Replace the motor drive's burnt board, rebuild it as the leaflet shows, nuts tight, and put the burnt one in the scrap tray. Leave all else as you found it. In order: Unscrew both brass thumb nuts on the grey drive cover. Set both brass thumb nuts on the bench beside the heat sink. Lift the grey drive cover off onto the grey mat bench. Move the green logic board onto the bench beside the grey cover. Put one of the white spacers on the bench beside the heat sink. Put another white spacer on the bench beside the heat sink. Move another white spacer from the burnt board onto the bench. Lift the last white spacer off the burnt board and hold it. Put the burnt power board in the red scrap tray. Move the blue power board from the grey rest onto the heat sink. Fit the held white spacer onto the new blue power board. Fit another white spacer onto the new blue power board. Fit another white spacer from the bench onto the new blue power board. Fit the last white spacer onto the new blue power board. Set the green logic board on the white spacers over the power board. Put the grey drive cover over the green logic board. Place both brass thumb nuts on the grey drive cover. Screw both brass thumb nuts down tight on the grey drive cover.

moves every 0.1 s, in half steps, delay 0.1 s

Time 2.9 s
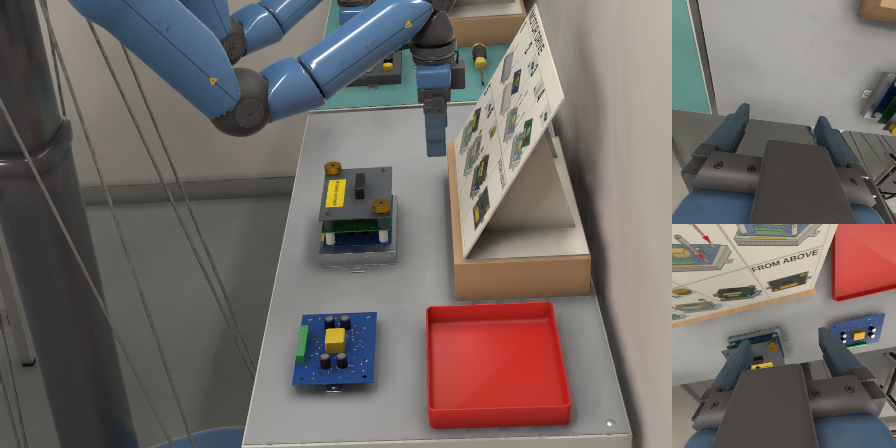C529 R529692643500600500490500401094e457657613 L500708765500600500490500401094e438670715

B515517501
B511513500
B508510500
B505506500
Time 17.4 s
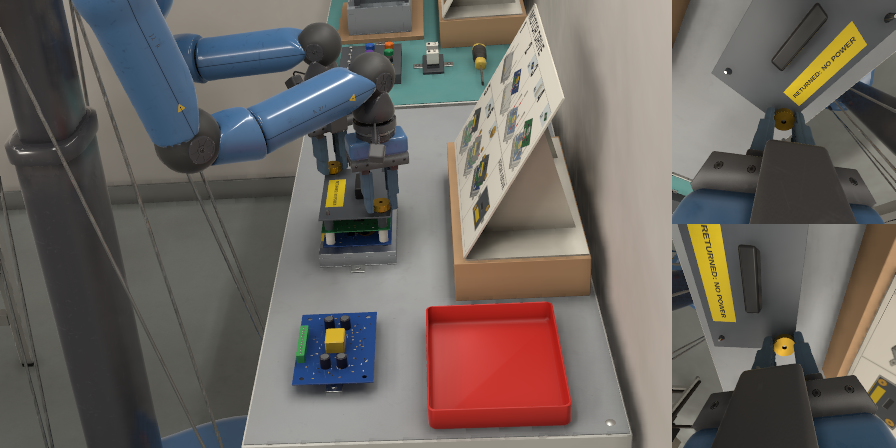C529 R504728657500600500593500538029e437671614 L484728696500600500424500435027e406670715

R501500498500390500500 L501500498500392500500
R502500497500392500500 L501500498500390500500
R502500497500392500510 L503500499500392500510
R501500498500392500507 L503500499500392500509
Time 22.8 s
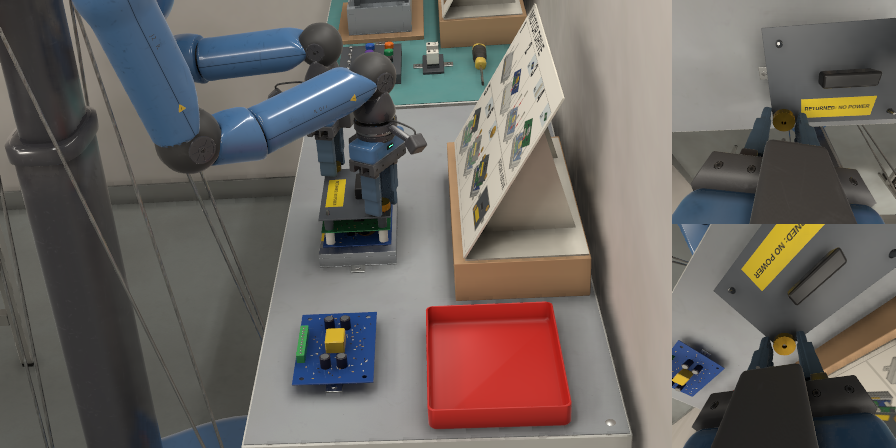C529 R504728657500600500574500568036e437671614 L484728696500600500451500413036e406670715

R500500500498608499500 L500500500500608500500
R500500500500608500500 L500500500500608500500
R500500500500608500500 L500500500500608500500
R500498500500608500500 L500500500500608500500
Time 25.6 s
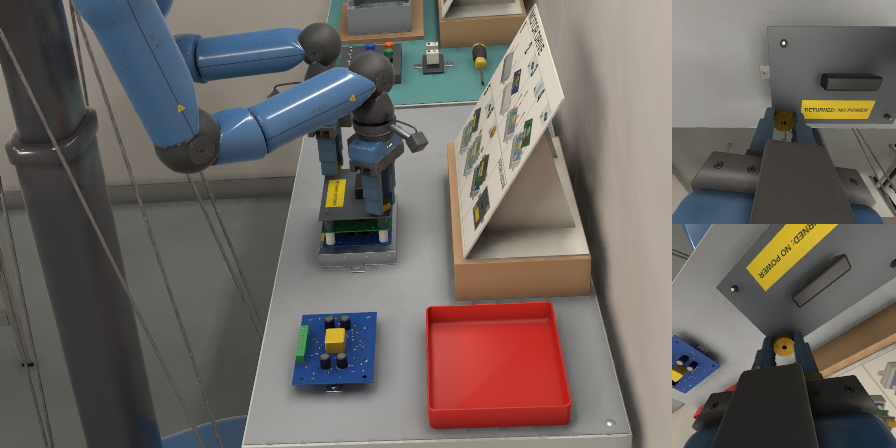C529 R504728657500600500535500594029e437671614 L484728696500600500496500400028e406670715

R501500498500406500500 L500500500500406500500
R501500498500482500500 L500500500500482500500
R501500498500566500500 L500500500500566500500
R500500500500602500500 L500500500500602500500
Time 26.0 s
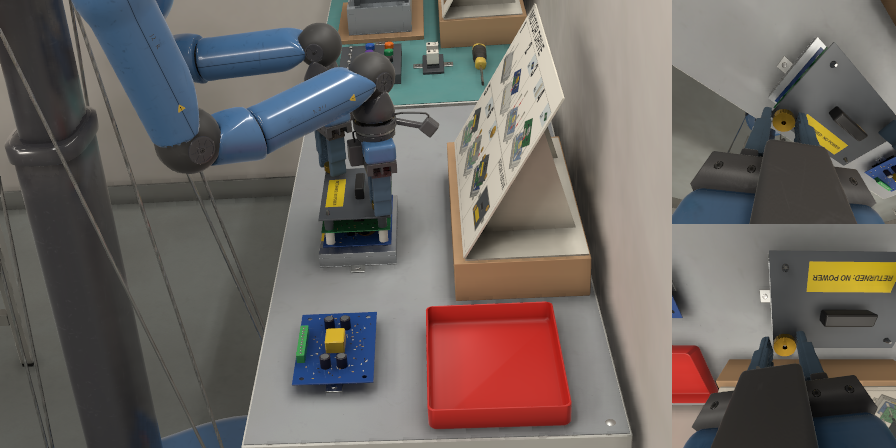C529 R504728657500600500492500600036e437671614 L484728696500600500538500408035e406670715

R499500502500608500500 L500500500500608500500
R499500502500608500500 L500498500500608500500
R500500500500608500500 L500498500500608500500
R500500500500608500500 L500500500500610500500
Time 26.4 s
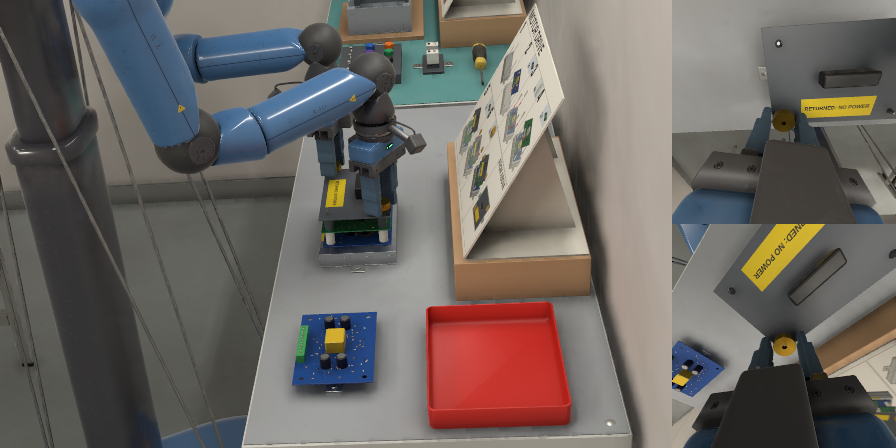C529 R504728657500600500566500575036e437671614 L484728696500600500460500408035e406670715

R500500500500608500500 L500500500500608500500
R500498500500610500500 L500500500501608498500
R500498500500610500500 L500500500501610498500
R500500500500608500500 L500500500500610500500
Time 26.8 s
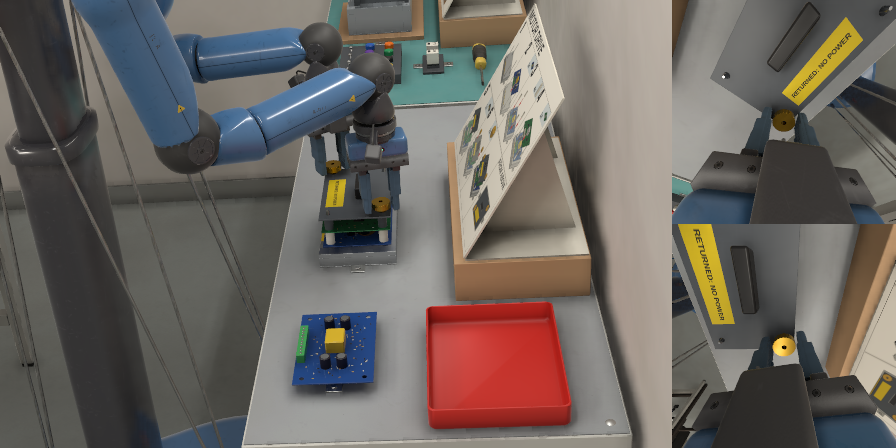C529 R504728657500600500600500502036e436671614 L484728696500600500405500467035e406670715

R500500500500608500500 L500498500500608500500
R500500500500608500500 L500498500500608500500
R500500500500608500500 L500500500500608500500
R500500500500610500500 L500500500500608500500
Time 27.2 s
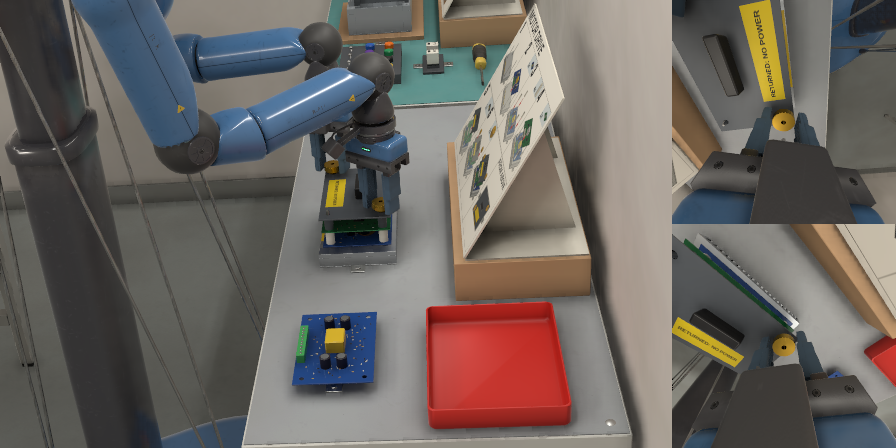C529 R504728657501600500569500428036e436671614 L484728696500600500412500548035e406670715

R500498500502610501464 L500500500501608498465
R500498500502608501500 L500500500501608498500
R500500500500592500500 L498500499500594500500
R500500500500516500500 L500500500500518500500
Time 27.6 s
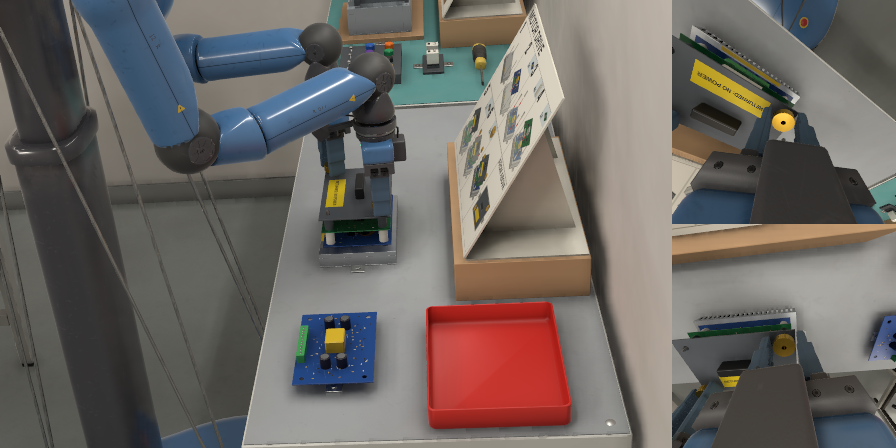C529 R504728657500600500484500401030e437671614 L484728696500600500484500599030e406670715

R500500500500436500500 L500500500500436500500
R500500500500398500500 L500500500500398500500
R500500500500390500500 L500500500500390500500
R498500499500392500500 L500500500500390500500
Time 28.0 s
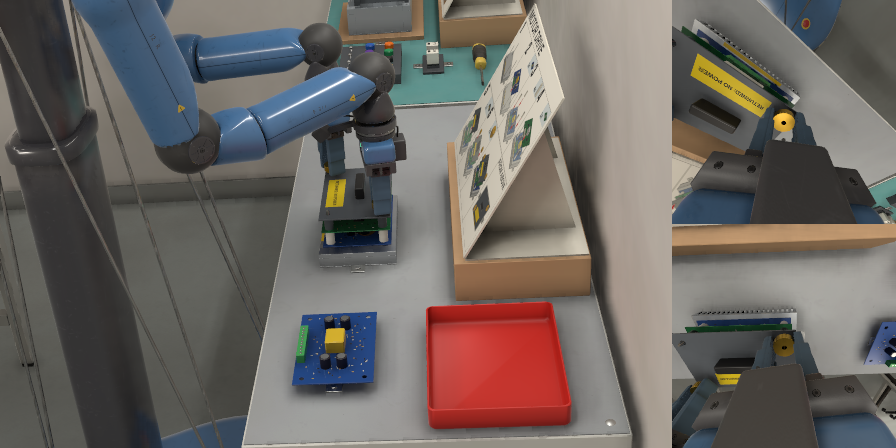C529 R504728657500600500520500402028e437671614 L484728696500600500451500587029e406670715

R499500497500392500500 L500500500500392500500
R499500497500392500500 L500500500500392500500
R499500497500392500500 L500500500500392500500
R501500498500392500500 L500500500500392500500
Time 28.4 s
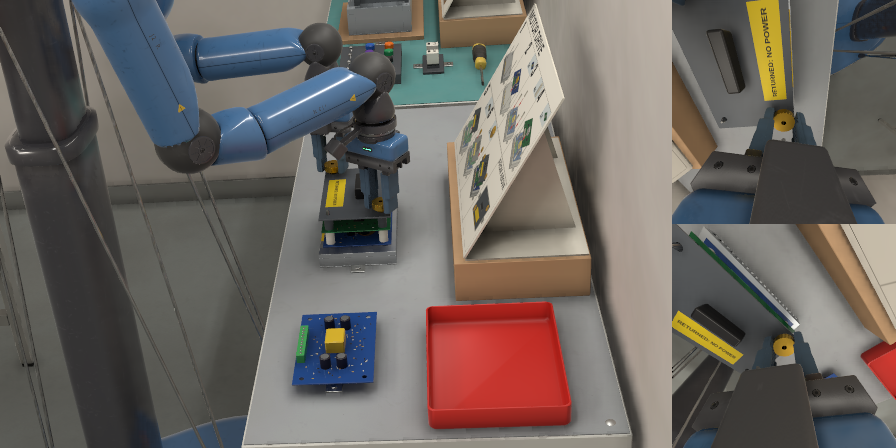C529 R504728657500600500586500448028e437671614 L484728696500600500403500523029e406670715

R501500498500390500500 L500500500500390500500
R501500498500390500500 L500500500500390500500
R501500498500392500500 L500500500500390500500
R501500498500392500500 L500500500500392500500
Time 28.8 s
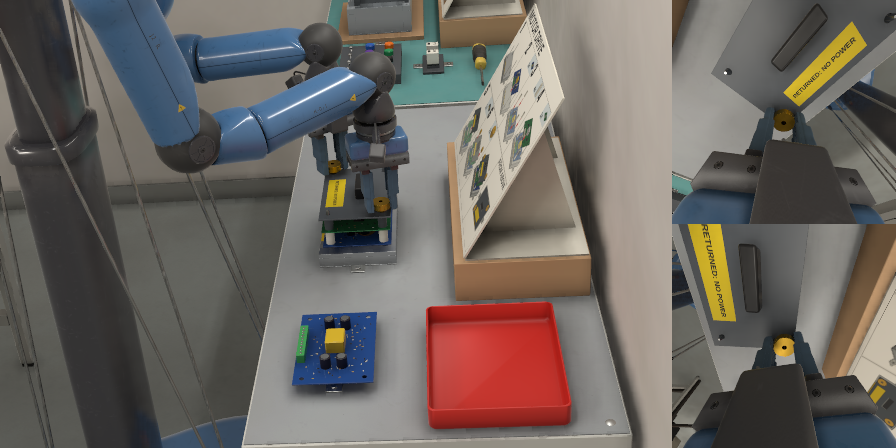C529 R504728657499600500596500529028e437670614 L484728696500600500418500443029e406670715

R501500498500392500500 L500500500500392500500
R501500498500392500500 L500500500500392500500
R501500498500392500510 L500500500500392500510
R501500498500390500507 L500500500500392500507
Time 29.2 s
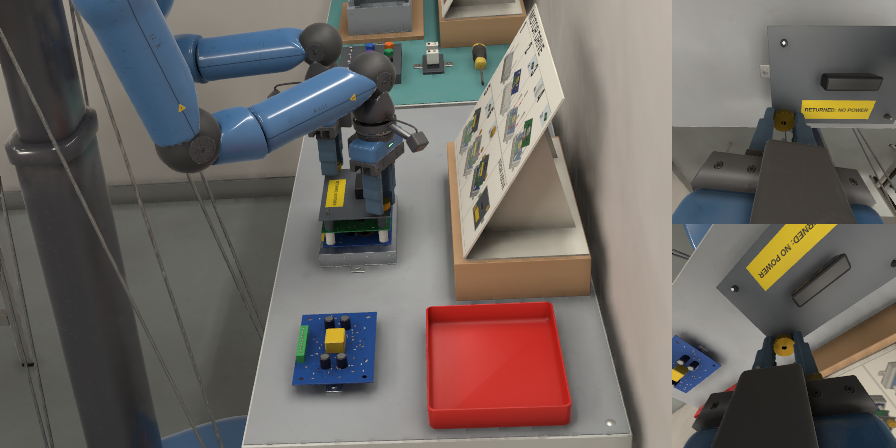C529 R504728657499600500544500590028e437670614 L484728696500600500486500401029e406670715

R501502498500398500500 L500500500500398500500
R501502498500438500500 L500500500500436500500
R501500498500478500500
hold
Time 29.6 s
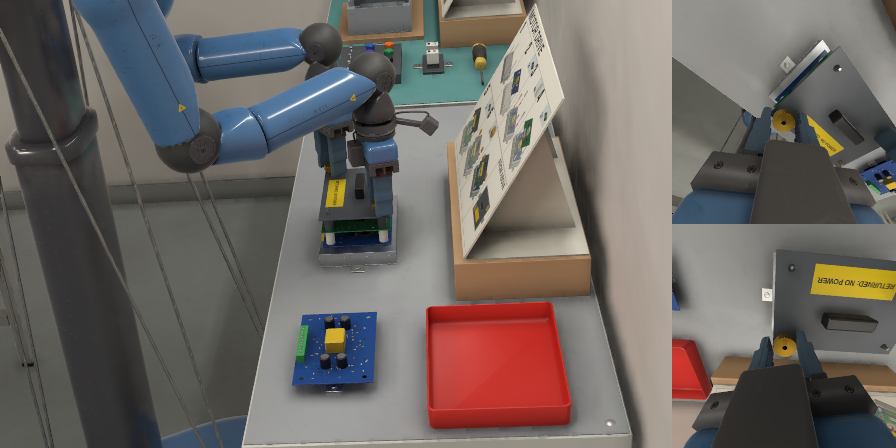C529 R504728657500600499477500597035e437670614 L484728696500600500552500414036e406670715

hold
hold
hold
R499500502500546500500 L500500500500546500500
R499500502500592500500 L500500500500592500500
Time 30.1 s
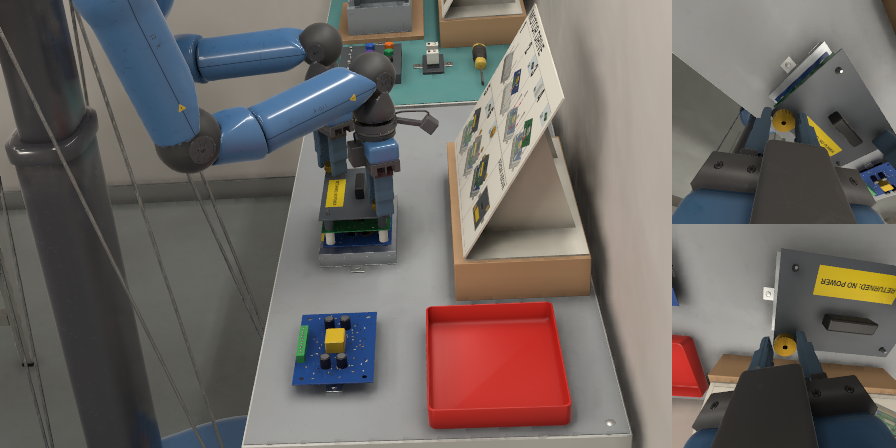C529 R504728657500600499480500598035e437670614 L484728696500600500548500413036e406670715

R500500500500608500500 L500500500500608500500
R500500500500608500500 L500500500500608500500
R500500500500610500500 L500500500500608500500
R500498500500610500500 L500498500500608500500
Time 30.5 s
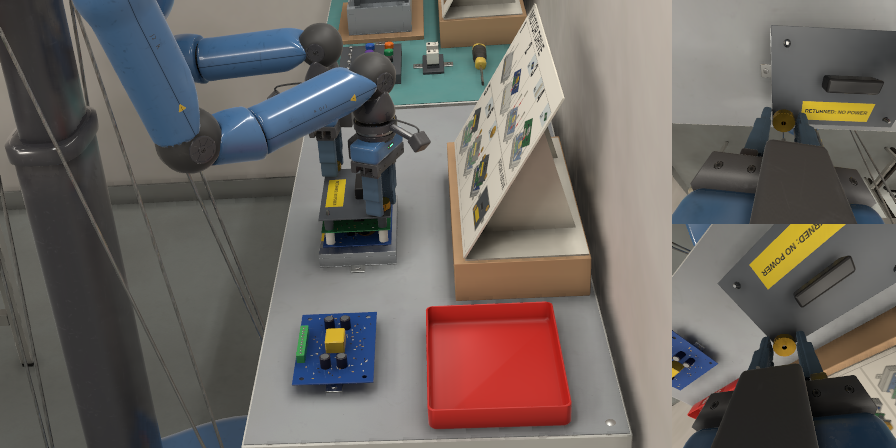C529 R504728657499600500558500581035e437670614 L484728696500600500470500405036e406670715

R500498500500608500500 L500498500500608500500
R500500500500608500500 L500500500500608500500
R500500500500608500500 L500500500500608500500
R500500500500608500500 L500500500500610500500
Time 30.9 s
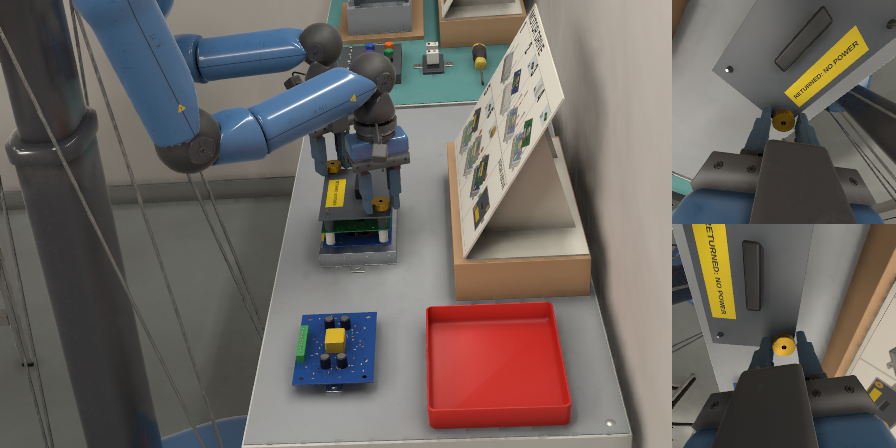C529 R504728657500600500599500512035e437671614 L484728696500600500409500458036e406670715

R500500500500610500500 L500500500500610500500
R500500500500610500500 L500500500500608500500
R500500500500608500500 L500498500498608499500
R500498500500608500500 L500498500498608499500
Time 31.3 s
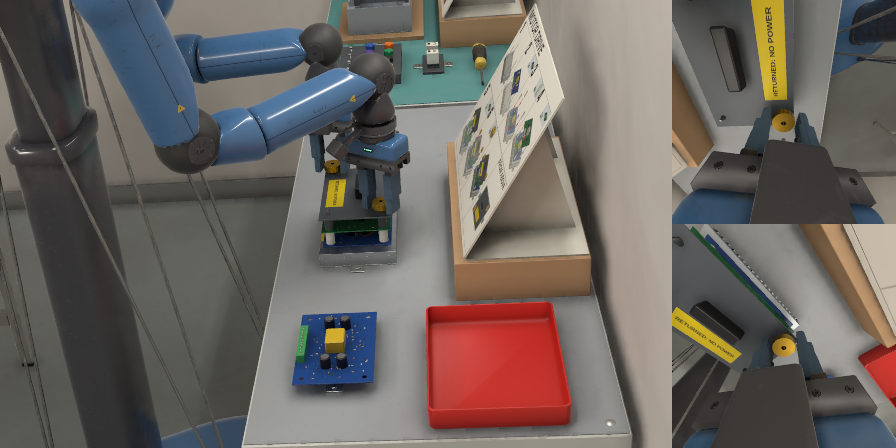C529 R504728657500600501569500427035e436671614 L484728696500600500412500548036e406670715

R500498500500608500500 L500500500500608500500
R500500500500608500465 L500500500500608500464
R500500500500608500500 L500500500500608500500
R500500500500594500500 L500500500500594500500
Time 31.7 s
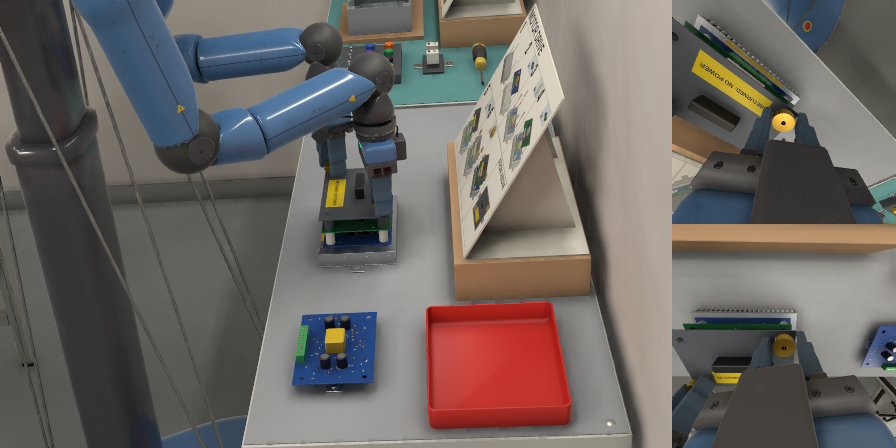C529 R504728657500600500503500400035e436671614 L484728696500600500466500594036e406670715

R500500500500518500500 L500500500500518500500
R498500499500434500500 L500500500500434500500
R498500499500398500500 L500500500501398498500
R498500499500390500500 L500500500500392500500
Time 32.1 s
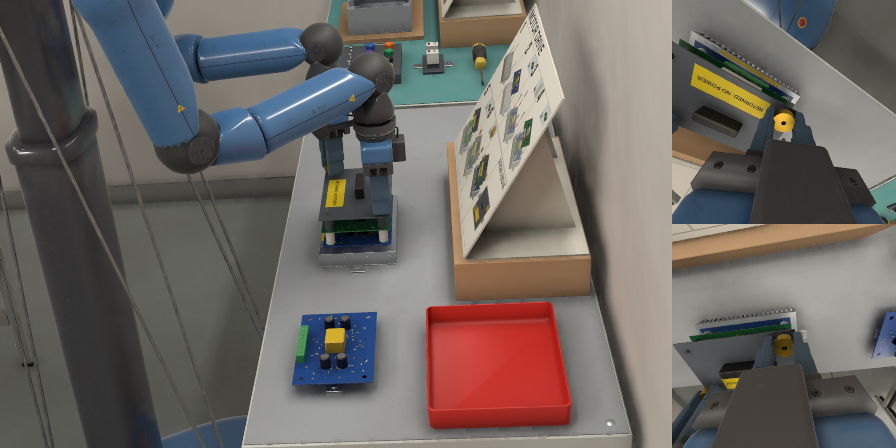C529 R504728657500600500519500402027e436671614 L484728696500600500451500587027e406670715

R498500499500390500500 L500500500500392500500
R498500499500392500500 L500500500500390500500
R499500497500392500500 L500500500500390500500
R499500497500390500500 L500500500500392500500
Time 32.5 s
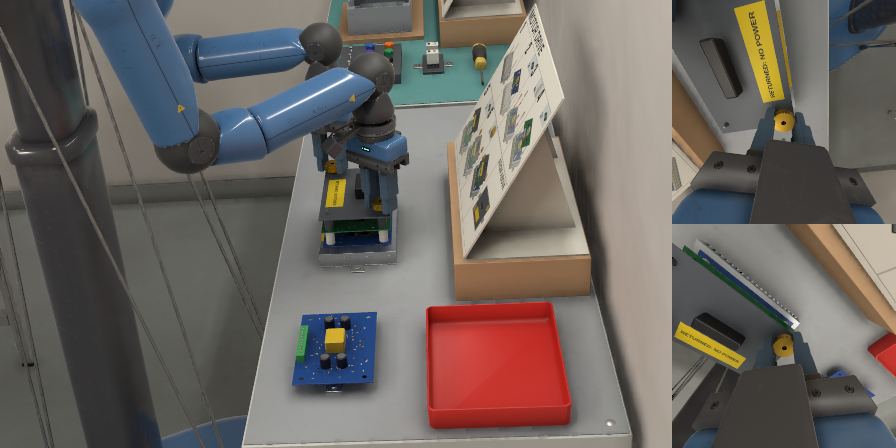C529 R504728657500600501580500440027e436671614 L484728696500600500405500532027e406670715

R499500497500392500500 L500500500500392500500
R499500497500392500500 L500500500500392500500
R499500497500392500500 L500500500500392500500
R501500498500392500500 L500500500500392500500
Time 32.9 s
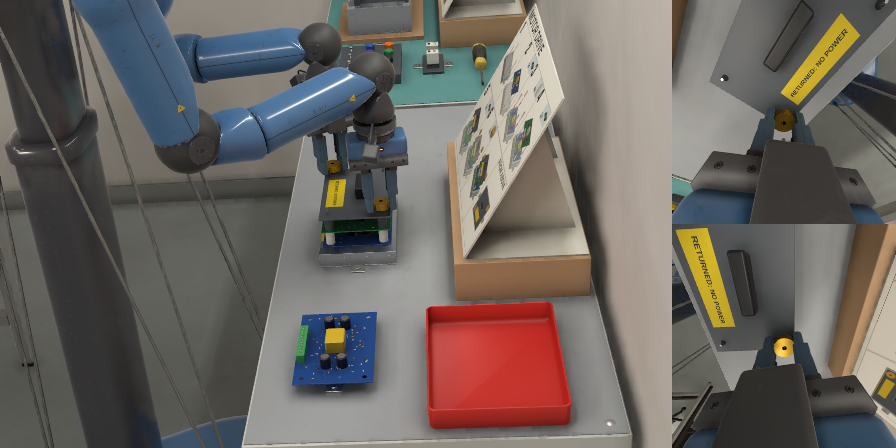C529 R504728657500600501598500518027e437671614 L484728696500600500412500453027e406670715

R501500498500390500500 L500500500500390500500
R501500498500390500500 L500500500500390500500
R501500498500392500500 L500500500500392500500
R501500498500392500510 L500500500500392500510
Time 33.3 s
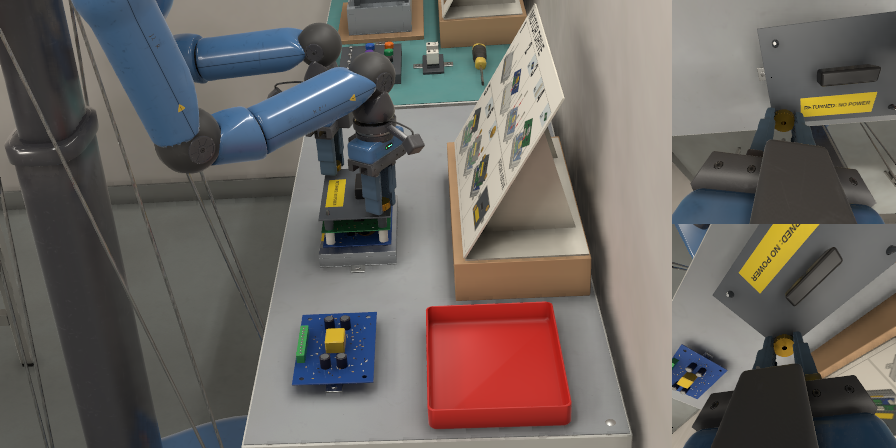C529 R504728657500600500553500585027e437671614 L484728696500600500476500403027e406670715

R501500498500392500509 L500500500500392500509
R501500498500406500500 L500500500500406500500
R501500498500484500500 L500500500500482500500
R500500500500566500500 L500500500500566500500
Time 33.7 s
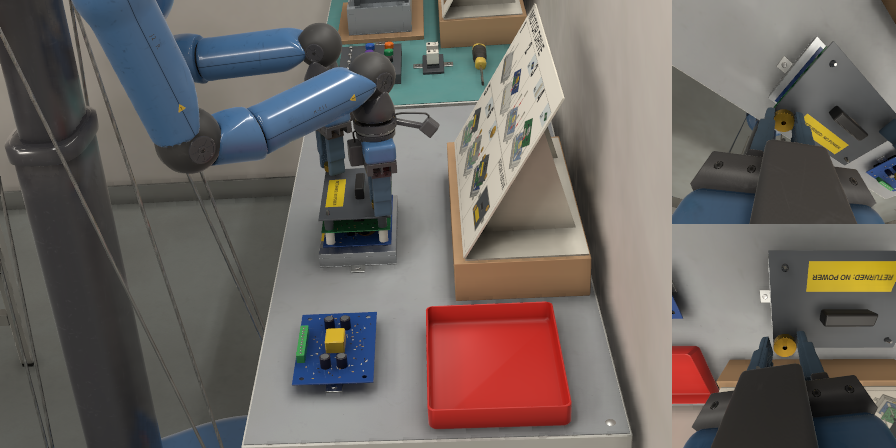C529 R504728657500600500487500599037e437671614 L484728696500600500543500410027e406670715

R500500500500602500500 L500500500500602500500
R500500500500608500500 L500500500500608500500
R500500500500608500500 L500500500500608500500
R500498500500608500500 L500500500500608500500
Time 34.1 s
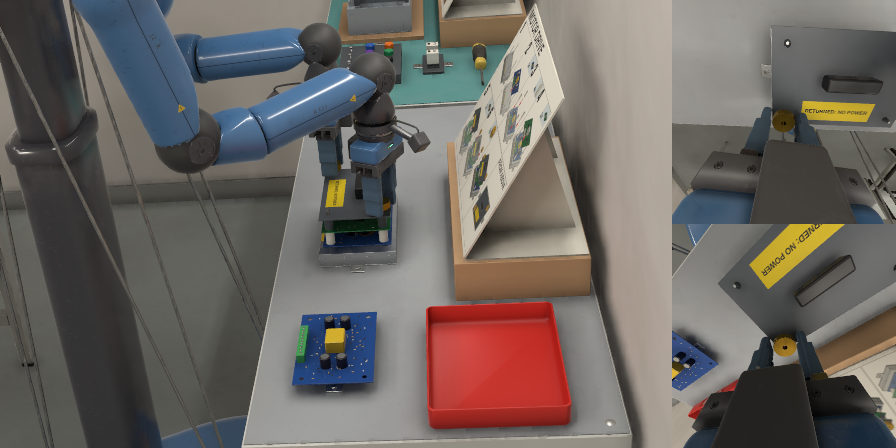C529 R504728657500600500558500581036e437671614 L484728696500600500470500405036e406670716

R500498500500608500500 L500500500500610500500
R500500500500608500500 L500500500500610500500
R500500500500610500500 L500498500500608500500
R500500500500608500500 L500498500500608500500
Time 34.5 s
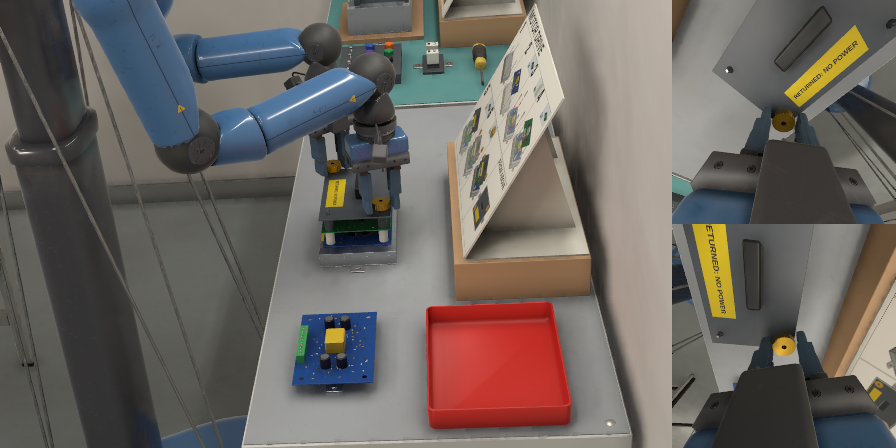C529 R504728657500600501599500512036e437671614 L484728696500600500409500458036e406670715

R500500500500608500500 L500500500500608500500
R499500502500608500500 L500500500500608500500
R500500500500608500500 L500500500501608498500
R500498500500610500500 L500500500501610498500
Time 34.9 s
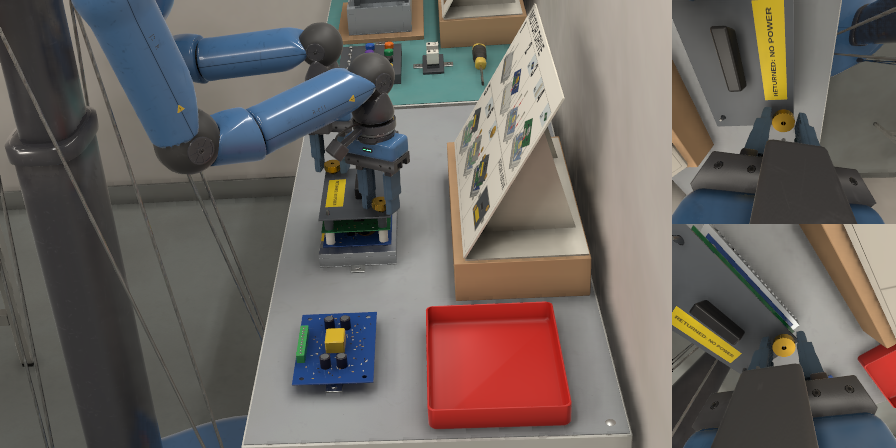C529 R504728657500600500576500435036e436671614 L484728696500600500408500538036e406670715

R500498500500610500500 L500500500500610500500
R500500500500608500464 L500498500500608500464
R500500500500608500500 L500498500500608500500
R500500500500592500500 L500500500500592500500
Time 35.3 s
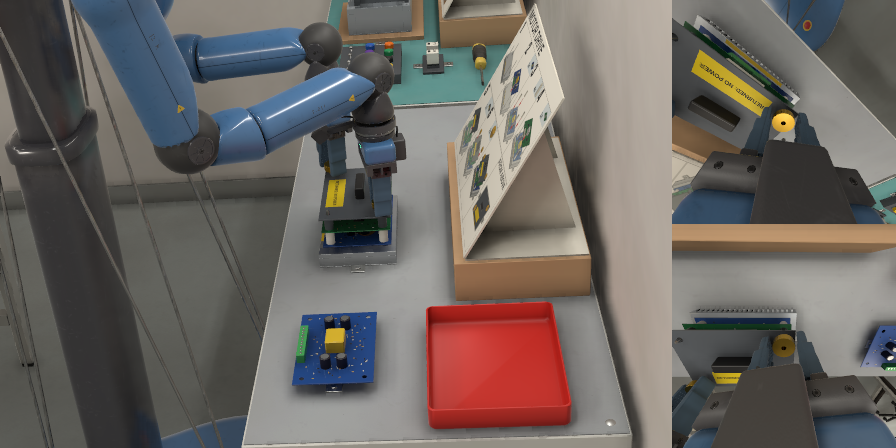C529 R504728657501600500503500400036e436671614 L484728696500600500467500594036e406670715

R500500500500516500500 L500500500500516500500
R500500500500434500500 L500500500500434500500
R500500500500398500500 L500500500500398500500
R500500500500392500500 L498500499500392500500
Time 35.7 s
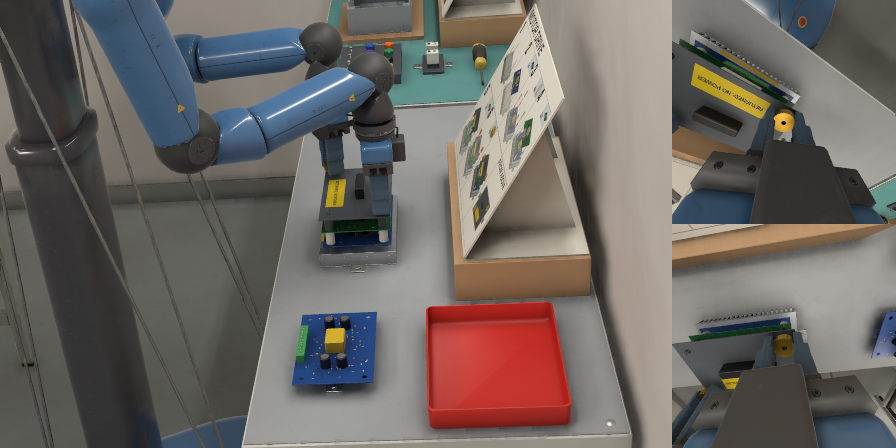C529 R504728657501600500509500400027e436671614 L484728696500600500460500592027e406670715

R498500499500392500500 L498500499500392500500
R499500497500390500500 L498500499500390500500
R499500497499390502500 L500500500500390500500
R501500498499392502500 L500500500500392500500
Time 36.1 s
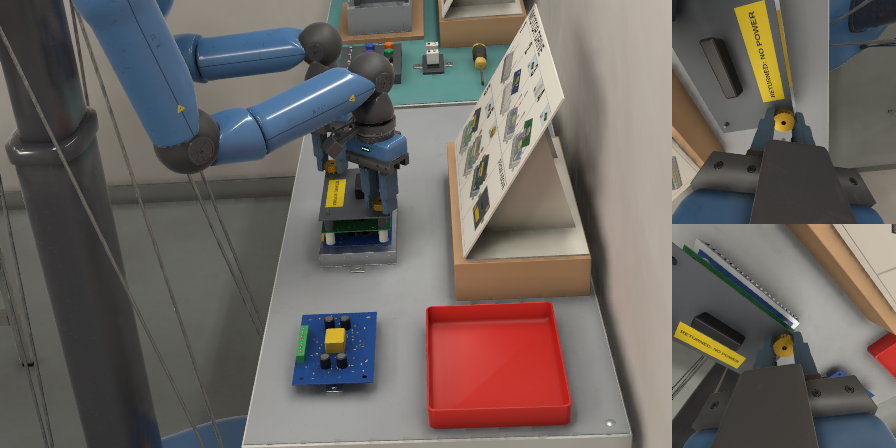C529 R504728657500600500580500440027e436671614 L484728696500600500405500533027e406670715

R501500498500392500500 L500500500500392500500
R501500498500392500500 L500500500500392500500
R500500500500392500500 L501500498500390500500
R501500498498390499500 L501500498500390500500
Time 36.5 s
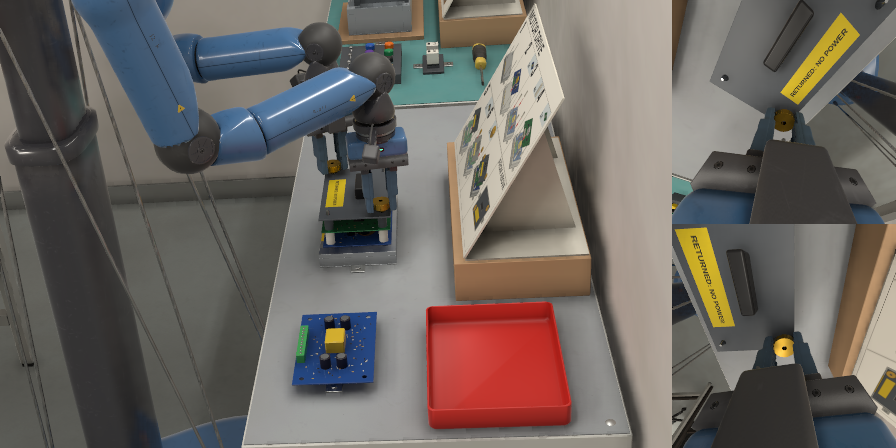C529 R504728657500600501598500518027e437671614 L484728696500600500412500453027e406670715

R501500498498390499500 L500500500500392500500
R501500498500392500500 L500500500500392500500
R501500498500392500500 L500500500500390500500
R501500498500398500500 L501500498500398500500
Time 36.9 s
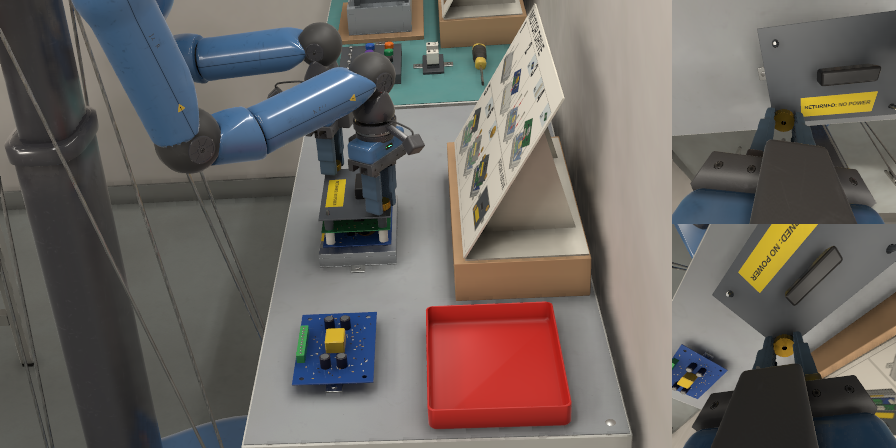C529 R504728657500600500553500585027e437671614 L484728696500600500476500403027e406670715

R501496498500438500500 L501498498500438500500
R501494498500478500500 L500494500
hold
L500498500500500500500
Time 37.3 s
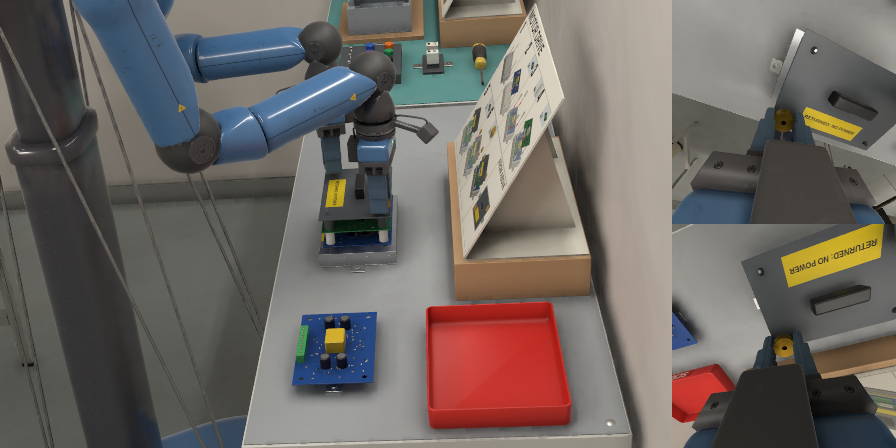C529 R504727657499600500517500599027e437671614 L484727696500600500514500401027e406670715

R500498500
hold
R500494500 L501496498
R500482500 L500484500
R500472496500504500500 L500472504500504500500
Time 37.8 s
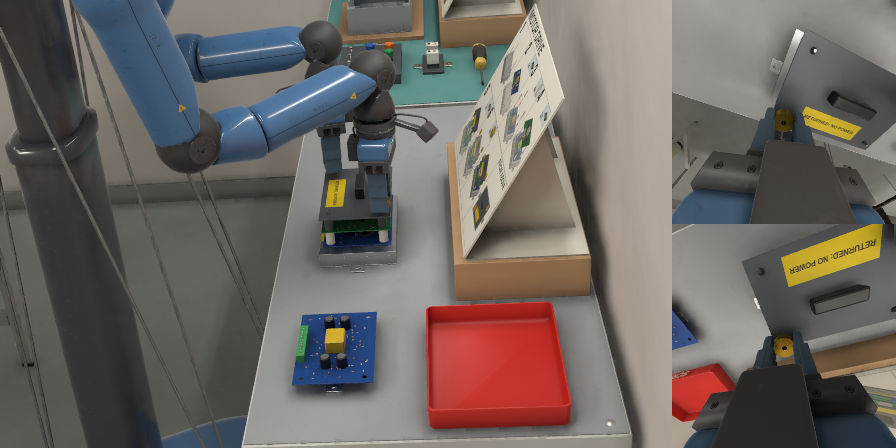C529 R504727657499600500517500599027e437671614 L484726696500600500514500401027e407670715

R506472475500520500500 L503474523500522500500
R509478451500538500500 L504480543500542500500
R512490435500554500500 L505488557500556500500
R513500428498564499500 L506496562500566500500
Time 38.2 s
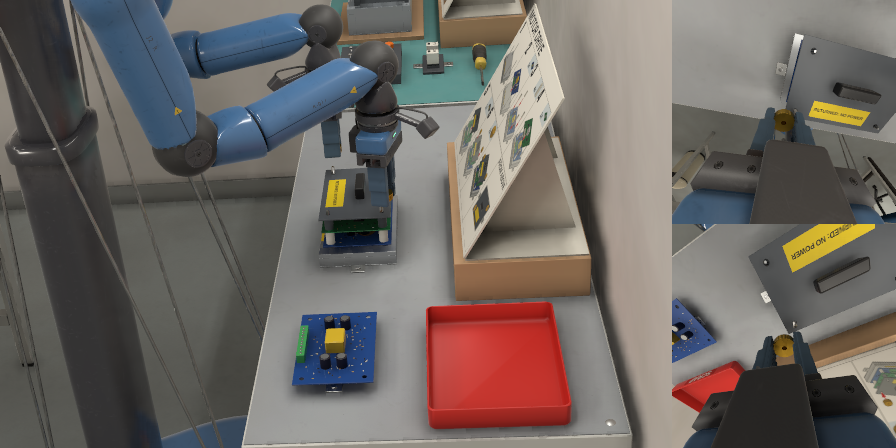C529 R506721650500600501537500593027e436671612 L485721702500600500491500400027e406670713

R513514433498568499500 L507506558501570498500
R509528442500570500500 L505516553503570499500
R507544455499570502500 L503528544503570499500
R506554466497570501500 L504536535500570500500
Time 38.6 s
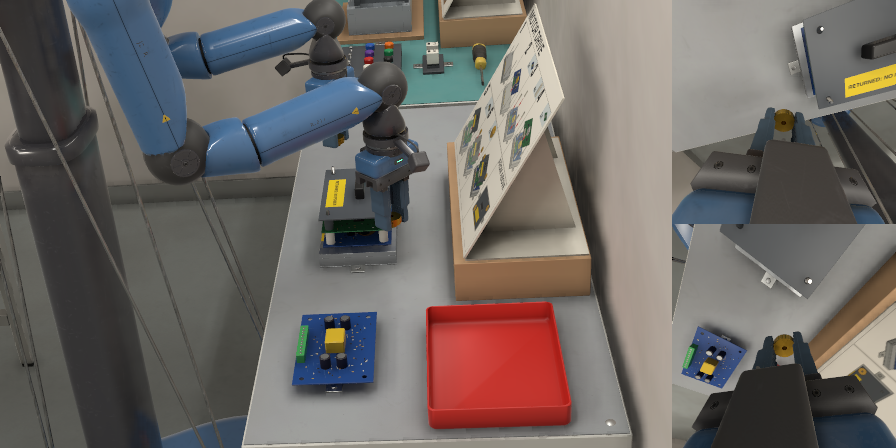C529 R508726636500600501579500562027e433672608 L486724715500600500442500418027e406670708

R506562478498570499500 L502544527500570500500
R504568486501568498500 L502550520501570498500
R501574491501562498500 L502554513501570498500
R499572495500554500500 L501558510500570500500
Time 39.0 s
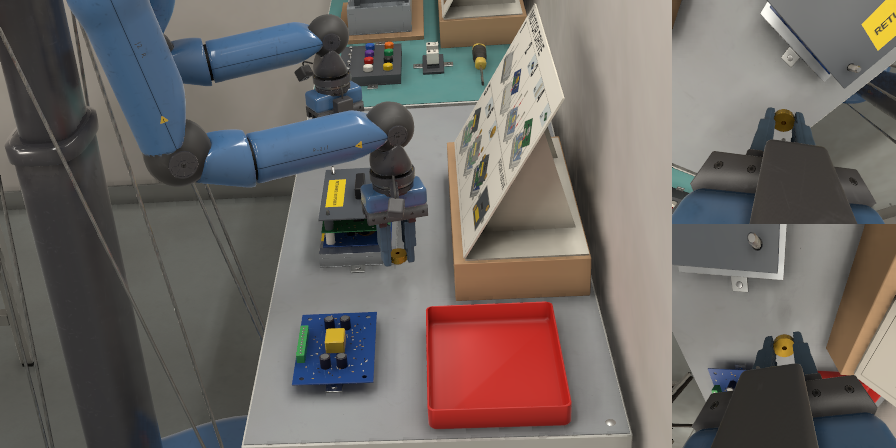C529 R509743631500600500600500508027e434672607 L487736720500600499406500465027e408671706

R499550497500532500500 L500564507500566500500
R500524500 L500564504501558498500
R500512500 L501544503501536498500
R500508500500500500500 L500524500
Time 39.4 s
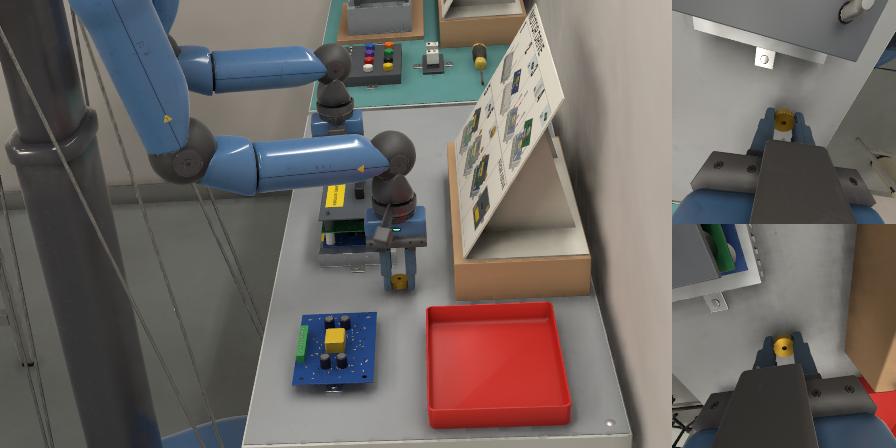C529 R509750630500600500600500494027e435671608 L487748722500600500400500504027e410671706

R498506499 L498512499
L498508499
R500500500 L500504500
hold
